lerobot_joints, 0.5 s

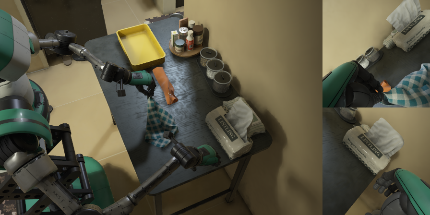R joints 41 54 -28 91 59 -63 2, 585 -338 122, 0 -1 -100, 96 26 0, 50, tips 15 15 124, 21 79 125, 4 79 125, -13 80 122, -27 82 109. L joints 57 35 -67 116 13 -79 66, 525 42 135, 25 -1 -97, -96 10 -25, 0, tips 15 -40 125, 21 -53 126, 4 -50 127, -13 -47 122, -28 -49 109. Torso joints 241. Base. Camera 278 -775 1127, 21 58 -79, 93 -37 -2
{"right_j1.pos": 40.9, "right_j2.pos": 54.4, "right_j3.pos": -28.1, "right_j4.pos": 91.4, "right_j5.pos": 58.8, "right_j6.pos": -63.2, "right_j7.pos": 2.3, "right_grip.pos": 52, "right_thumb_x.pos": 15.3, "right_thumb_y.pos": 14.7, "right_thumb_z.pos": 123.8, "right_index_x.pos": 21.2, "right_index_y.pos": 79.4, "right_index_z.pos": 125.1, "right_middle_x.pos": 4.3, "right_middle_y.pos": 79.2, "right_middle_z.pos": 125.1, "right_ring_x.pos": -12.9, "right_ring_y.pos": 79.5, "right_ring_z.pos": 121.8, "right_little_x.pos": -27.2, "right_little_y.pos": 81.9, "right_little_z.pos": 109.2, "left_j1.pos": 57.1, "left_j2.pos": 35.5, "left_j3.pos": -67.4, "left_j4.pos": 115.9, "left_j5.pos": 13.0, "left_j6.pos": -78.6, "left_j7.pos": 65.7, "left_grip.pos": 0, "left_thumb_x.pos": 15.3, "left_thumb_y.pos": -39.6, "left_thumb_z.pos": 125.4, "left_index_x.pos": 20.8, "left_index_y.pos": -53.2, "left_index_z.pos": 126.4, "left_middle_x.pos": 3.7, "left_middle_y.pos": -49.8, "left_middle_z.pos": 126.7, "left_ring_x.pos": -12.9, "left_ring_y.pos": -47.4, "left_ring_z.pos": 122.1, "left_little_x.pos": -27.6, "left_little_y.pos": -48.9, "left_little_z.pos": 109.2, "t1.pos": 241.4, "forward.pos": 0.0, "left.pos": 0.0, "turn_left.pos": 0.0}

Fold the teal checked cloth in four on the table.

{"right_j1.pos": 40.9, "right_j2.pos": 54.4, "right_j3.pos": -28.2, "right_j4.pos": 91.3, "right_j5.pos": 58.8, "right_j6.pos": -63.2, "right_j7.pos": 2.3, "right_grip.pos": 52, "right_thumb_x.pos": 15.2, "right_thumb_y.pos": 14.5, "right_thumb_z.pos": 123.8, "right_index_x.pos": 21.2, "right_index_y.pos": 79.2, "right_index_z.pos": 124.7, "right_middle_x.pos": 4.3, "right_middle_y.pos": 78.8, "right_middle_z.pos": 125.8, "right_ring_x.pos": -12.9, "right_ring_y.pos": 79.7, "right_ring_z.pos": 121.8, "right_little_x.pos": -27.2, "right_little_y.pos": 82.0, "right_little_z.pos": 109.1, "left_j1.pos": 53.0, "left_j2.pos": 44.4, "left_j3.pos": -64.9, "left_j4.pos": 112.9, "left_j5.pos": 22.6, "left_j6.pos": -70.8, "left_j7.pos": 60.2, "left_grip.pos": 0, "left_thumb_x.pos": 16.3, "left_thumb_y.pos": -57.8, "left_thumb_z.pos": 118.7, "left_index_x.pos": 19.9, "left_index_y.pos": -42.4, "left_index_z.pos": 122.3, "left_middle_x.pos": 4.6, "left_middle_y.pos": -42.5, "left_middle_z.pos": 122.9, "left_ring_x.pos": -12.9, "left_ring_y.pos": -48.1, "left_ring_z.pos": 122.0, "left_little_x.pos": -27.5, "left_little_y.pos": -49.4, "left_little_z.pos": 109.2, "t1.pos": 241.3, "forward.pos": 0.0, "left.pos": -0.2, "turn_left.pos": 0.0}
